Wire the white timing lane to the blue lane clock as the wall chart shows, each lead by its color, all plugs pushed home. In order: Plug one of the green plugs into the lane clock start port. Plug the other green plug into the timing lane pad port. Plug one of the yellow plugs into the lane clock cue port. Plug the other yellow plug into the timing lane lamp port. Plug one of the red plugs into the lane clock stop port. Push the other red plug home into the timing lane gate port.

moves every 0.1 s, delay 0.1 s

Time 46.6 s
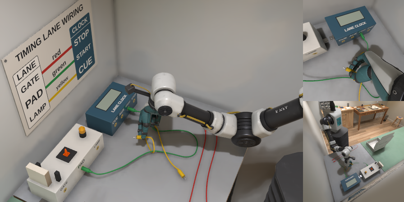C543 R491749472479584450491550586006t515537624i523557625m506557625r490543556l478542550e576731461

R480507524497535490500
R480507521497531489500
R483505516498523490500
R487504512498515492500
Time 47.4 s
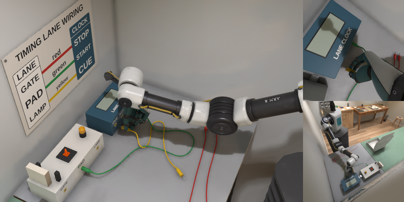C543 R479754486469586460552550569006t515537624i523557625m506557625r490543556l478542550e555712457

hold
hold
R501498499
hold
hold
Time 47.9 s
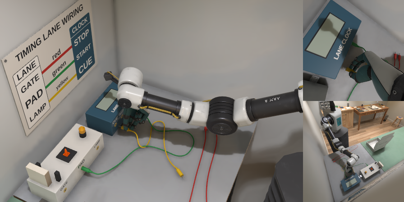C543 R478754486469587460552550569006t514537624i523557625m506557625r490543556l478542550e555712457

hold
R499497501501498501500
R497496502502496502500
R496496502501496502500
R497497502
R497498502
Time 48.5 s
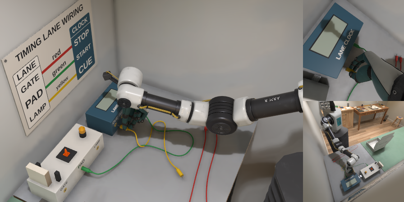C543 R477754486469586460548550572006t514537624i523557625m506557625r490543556l478542550e555711457

R496498502
R496498502
R497498501
R498497501501500500500
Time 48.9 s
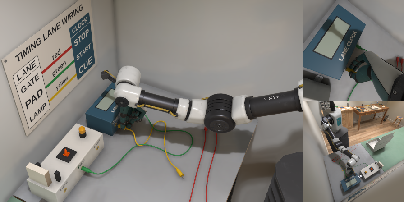C543 R475754488469586460548550572006t514537624i523557625m506557625r490543556l478542550e553708457

hold
hold
R499498499
hold
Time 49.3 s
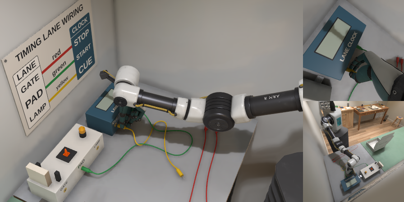C543 R475754488470587460548550572006t514537624i523557625m506557625r490543556l478542550e552707457

hold
hold
hold
R498497500t503520492i498489495m500490495
R495496500t503521492i498488495
